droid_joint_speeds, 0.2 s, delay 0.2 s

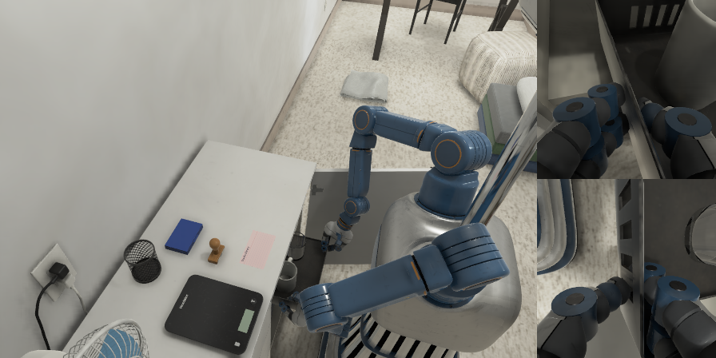R joints 44 86 4 109 -8 -32 -37, 323 -183 465, 31 24 -92, 95 -8 30, 0, tips 0 -8 115, 16 10 120, -15 10 120. L joints 31 107 -4 90 -34 -70 70, 412 97 456, 80 -31 -51, -26 -95 16, 0, tips 0 13 114, 15 -9 119, -16 -7 118. Torso joints 95. Camera 293 718 1683, 21 -68 -70, -95 -30 0

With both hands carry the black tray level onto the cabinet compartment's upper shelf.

[-0.09, 0.09, 0.16, -0.51, -0.05, 0.25, 0.09, 1.00, 0.000, 0.000, 0.000, 0.000, 0.000, 0.000, 0.000, 0.000, 0.000, -0.19, 0.09, 0.23, -0.58, 0.27, 0.46, -0.02, 1.00, 0.000, 0.000, 0.000, 0.000, 0.000, 0.000, 0.003, -0.004, 0.005, 0.000]
